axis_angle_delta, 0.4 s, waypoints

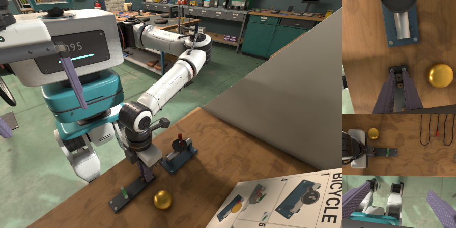R 353 -118 319, 0 0 -100, 0 -100 0, 128. L 430 39 24, 0 0 -100, 99 14 0, 17. Base. Camera 715 -71 529, -62 47 -63, 61 79 -1

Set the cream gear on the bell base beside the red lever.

right position: 0.0 0.0 0.0
left position: 0.0 0.0 1.2; rotation: -0.56 -0.29 -0.77 0.1; gripper: 1.1
base: -0.1 0.0 0.0
